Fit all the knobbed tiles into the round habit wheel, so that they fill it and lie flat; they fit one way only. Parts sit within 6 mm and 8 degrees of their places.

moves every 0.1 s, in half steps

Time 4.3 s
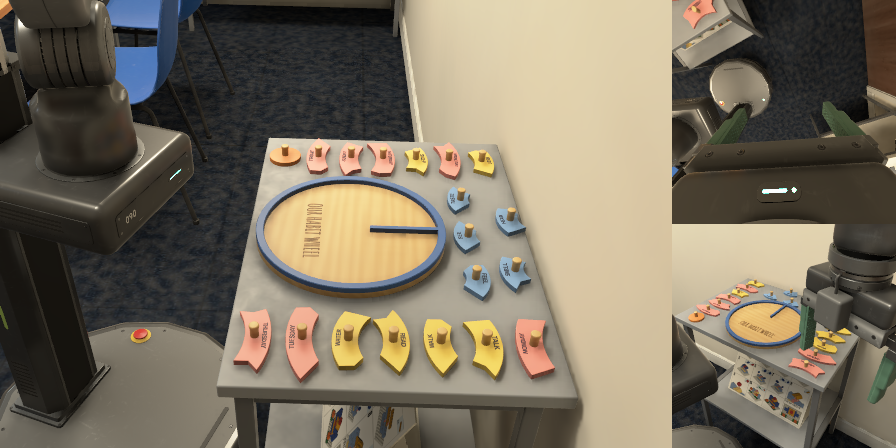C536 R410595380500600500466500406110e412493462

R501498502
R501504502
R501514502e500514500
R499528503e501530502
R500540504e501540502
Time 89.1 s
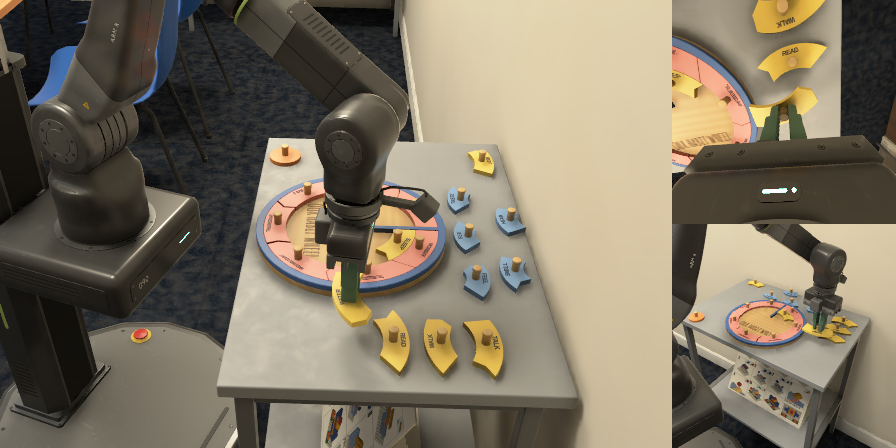C536 R509654425500600500484500401012e454535470

R503498574500414500500
R503500574500412500500
R501498575500412500500
R501498575501412502500
R502498572500414500500
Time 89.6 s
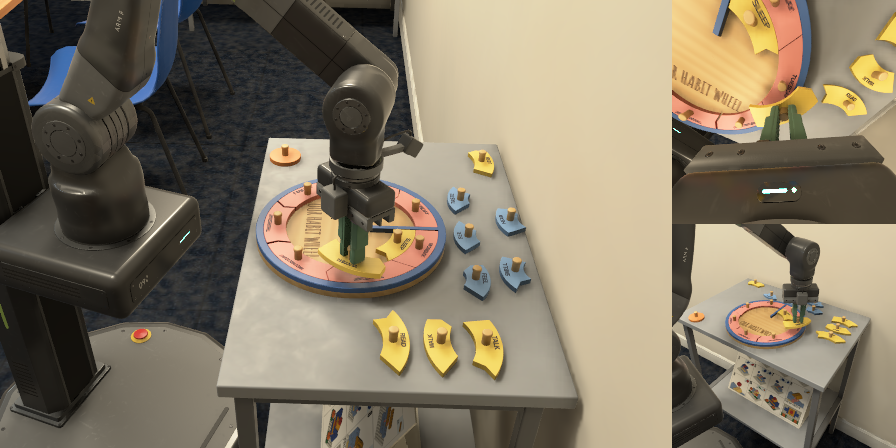C536 R510654446500600500567500426012e452532480

R501500562502426499500
R500502549502442499500
R499514530500464500500
R500526513500484500500
R500528504
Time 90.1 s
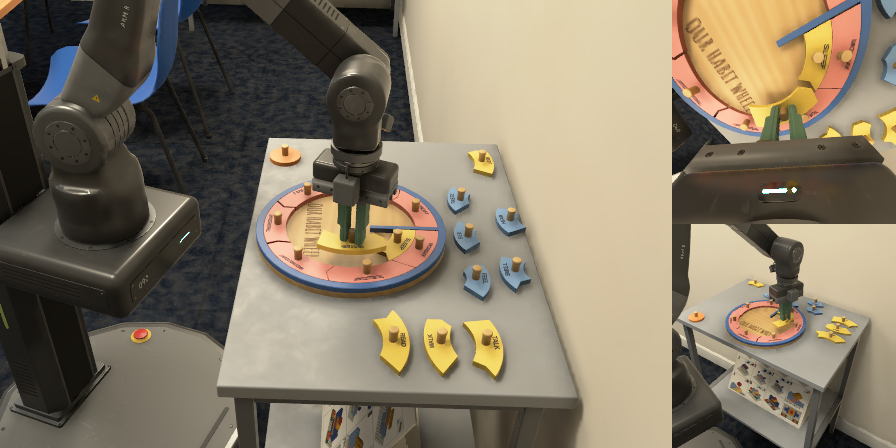C536 R510657457500600500593500463012e452532484

R498522501
hold
R497502499
hold
hold
R498502501
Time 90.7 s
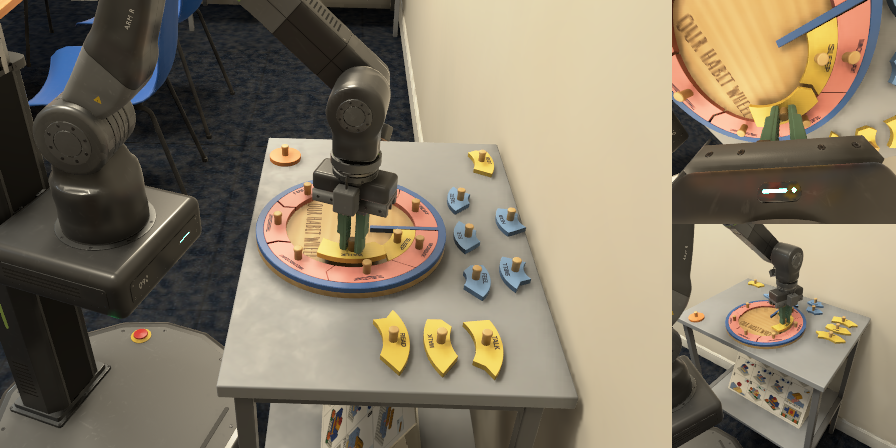C536 R510660457500600500593500463012e455533484

R498506501
R498510501
R500512500500498500500
R504512498500494500500
R507510496500492500500
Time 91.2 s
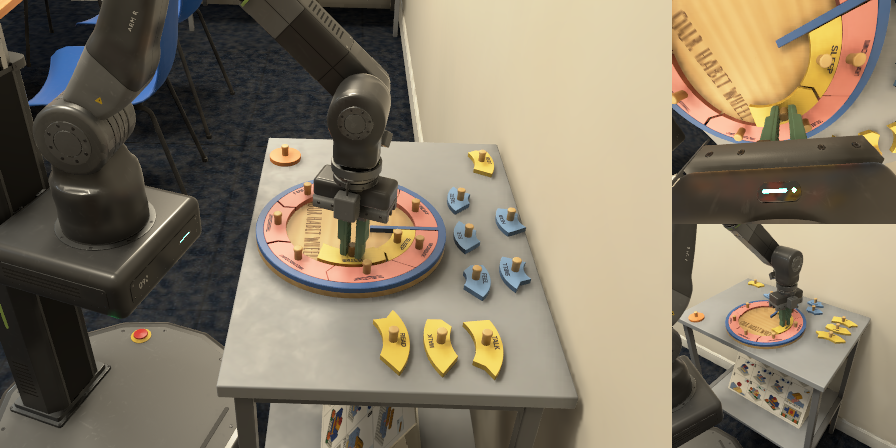C536 R511663457500600500594500465012e457534483

R504506496500494500500
hold
hold
R498498501
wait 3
R499500498500500500513
hold
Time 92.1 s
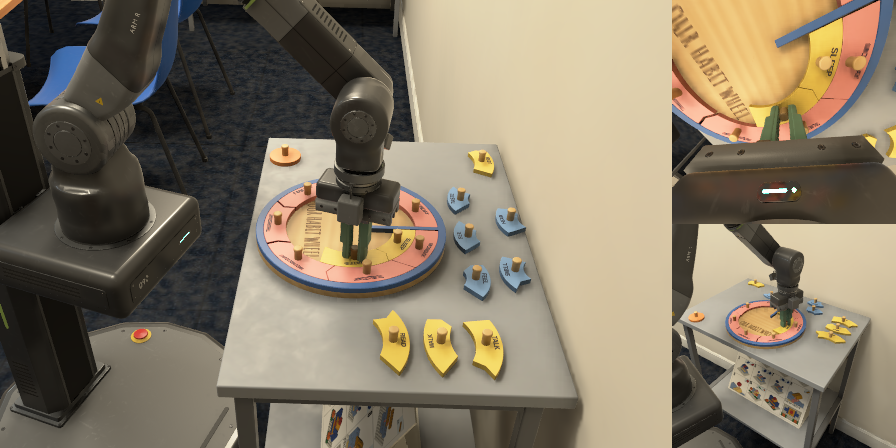C536 R511664457499600500595501467012e458535483

hold
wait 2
R498498501
hold
R498488501
R498474501
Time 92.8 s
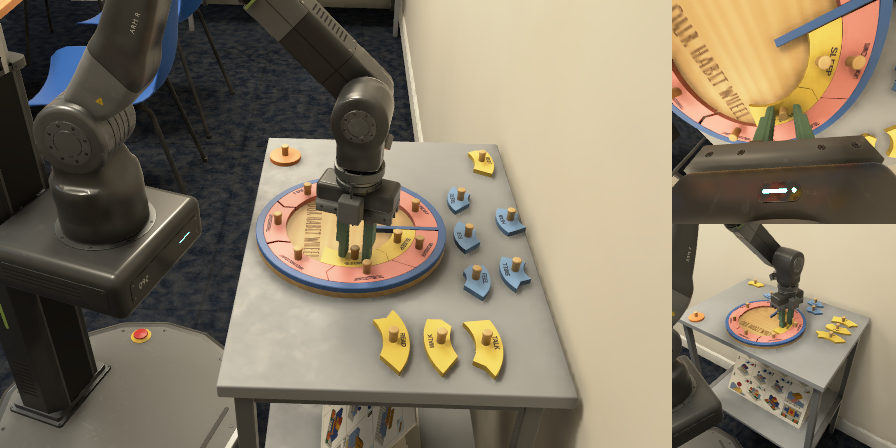C536 R511664457499600500595501467025e458534483

R500462500
R501458502
R509470513502506499500
R520486526502514499500
R534496546504526498500
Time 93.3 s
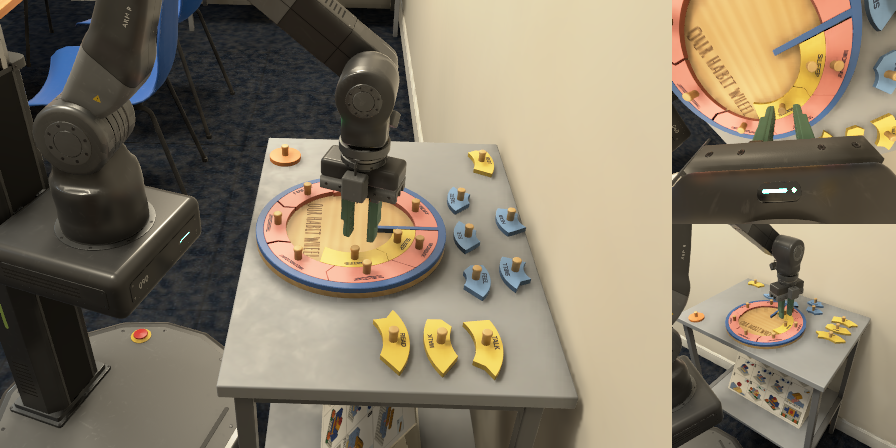C536 R513655459500600501593500464025e453532485

R547498564504534498500
R561498579504542496500
R568500589504548496500
R571500594506550495500
R574500595506552495500
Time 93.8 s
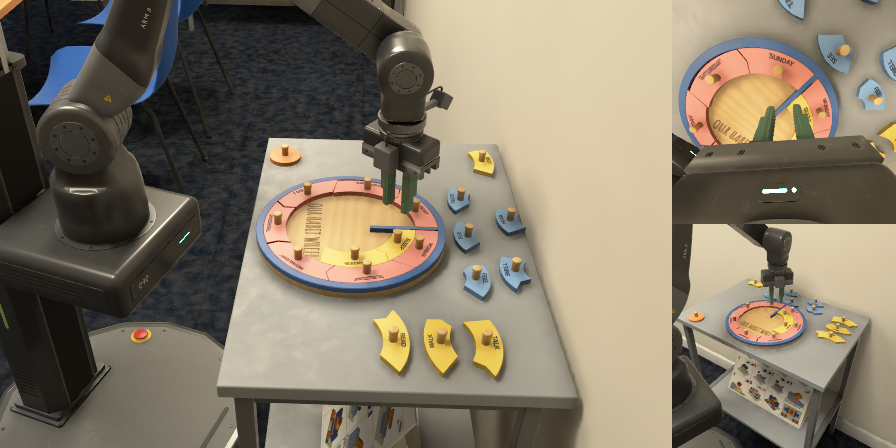C536 R530655481504600504571500430025e460535493

R573498593505552493500
R573498593505552493500
R573498593504552494500
R573500593503552492500
R573500593503550492500
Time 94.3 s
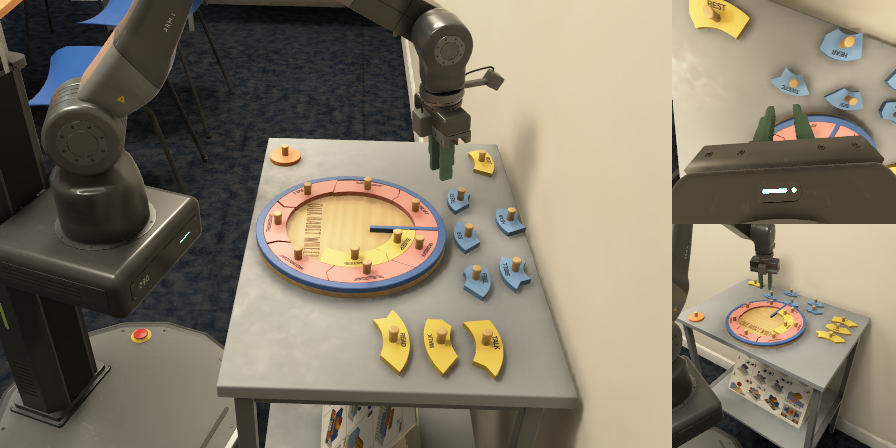C536 R550656507511599503530500405025e469542505

R573498593503550492500
R571498590502550490500
R567498585500548491500
R557498570501540493500
R544498554502532495500
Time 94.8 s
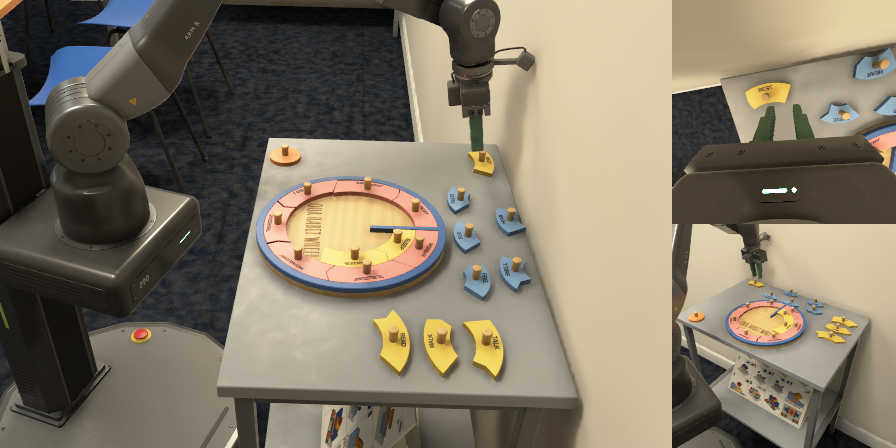C536 R569656530518598497487500401025e478553519

R528502533500522496500
R513510518499510498500
R504516507502504499500
R501518502
R497514499
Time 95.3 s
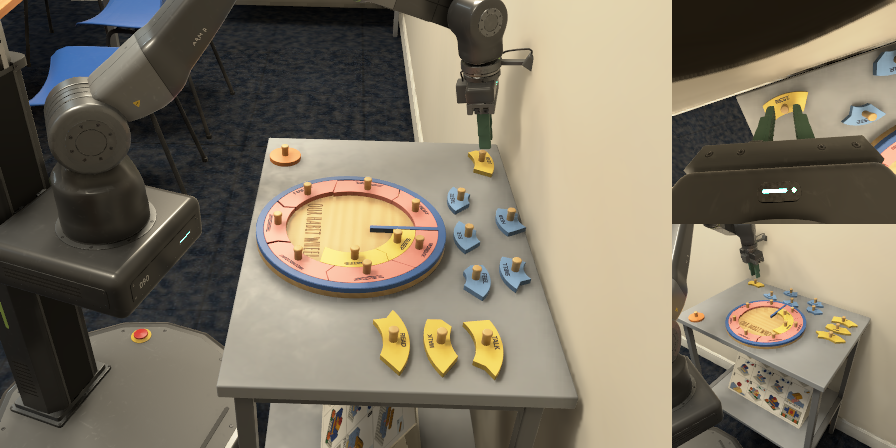C536 R573659536519598496476500403025e482558523

hold
hold
hold
hold
R499514498
R499528498
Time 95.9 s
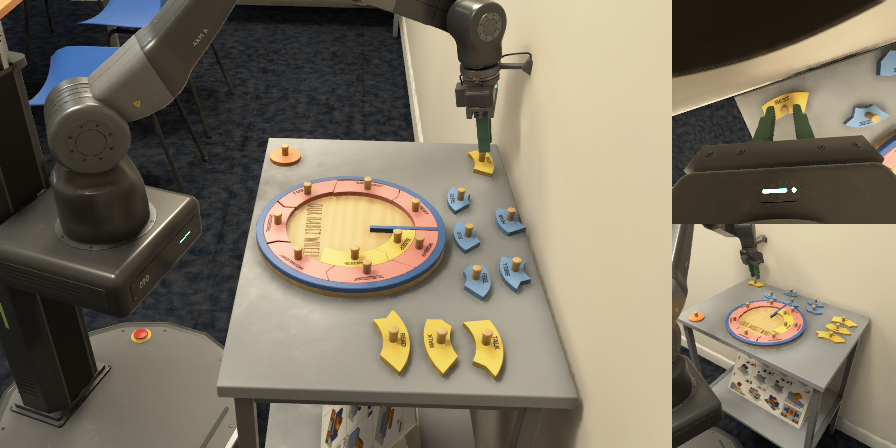C536 R573661536519598496476500403025e482558523

R497530499
R497520499
R497510499
hold
hold
